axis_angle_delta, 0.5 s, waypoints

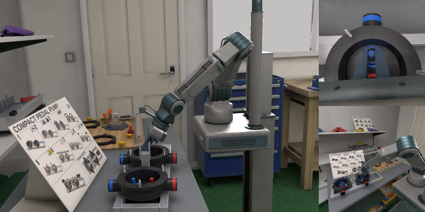R 452 399 940, 56 -2 -83, -5 -100 0, 11. Base. Camera 434 1627 1399, -5 -97 -22, -100 6 -4

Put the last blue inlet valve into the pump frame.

position: 0.0 0.0 -2.3; rotation: -0.15 -0.83 -0.54 0.5; gripper: 0.0
base: 0.0 0.0 0.0
